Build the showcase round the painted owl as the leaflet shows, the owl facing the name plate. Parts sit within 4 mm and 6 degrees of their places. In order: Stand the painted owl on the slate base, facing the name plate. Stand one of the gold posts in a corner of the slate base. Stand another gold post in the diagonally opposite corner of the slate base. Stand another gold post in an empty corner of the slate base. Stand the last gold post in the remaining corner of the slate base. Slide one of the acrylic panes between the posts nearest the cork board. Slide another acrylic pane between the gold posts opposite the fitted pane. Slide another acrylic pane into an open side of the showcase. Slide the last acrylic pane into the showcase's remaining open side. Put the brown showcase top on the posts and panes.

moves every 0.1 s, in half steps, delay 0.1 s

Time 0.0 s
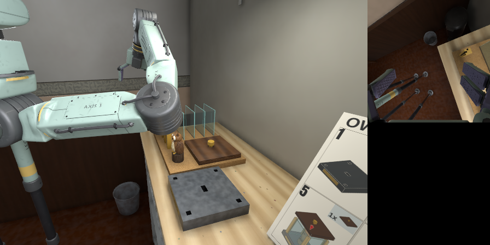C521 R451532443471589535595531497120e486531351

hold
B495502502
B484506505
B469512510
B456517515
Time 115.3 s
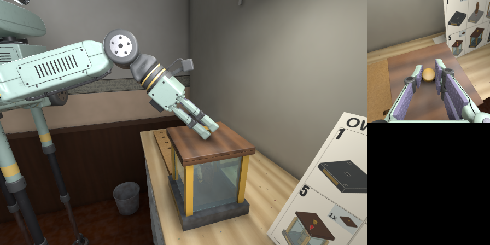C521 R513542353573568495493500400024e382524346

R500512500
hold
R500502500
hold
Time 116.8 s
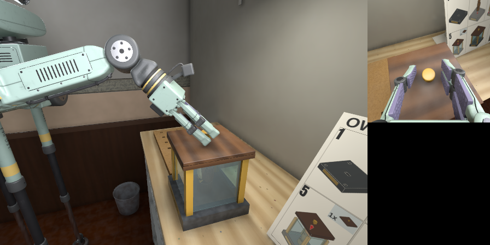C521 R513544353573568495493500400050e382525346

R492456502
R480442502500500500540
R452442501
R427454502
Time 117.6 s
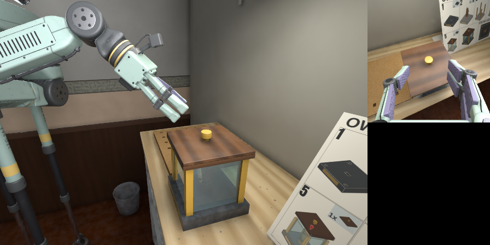C521 R494529355573568494492500400080e366520345

R442512504
R463510503
R484506501
hold
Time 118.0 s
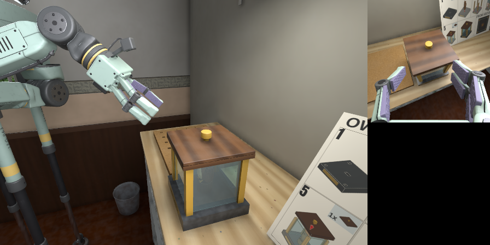C521 R481531356573568494492500400090e353523345

hold
hold
hold
hold
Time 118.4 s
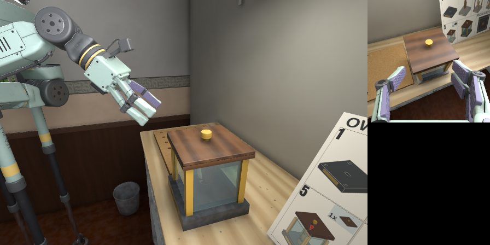C521 R480531356573568495493500400090e353523345

hold
hold
hold
hold
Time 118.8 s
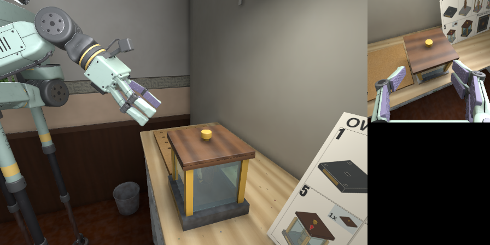C521 R480531356573568495493500400090e353523345

done
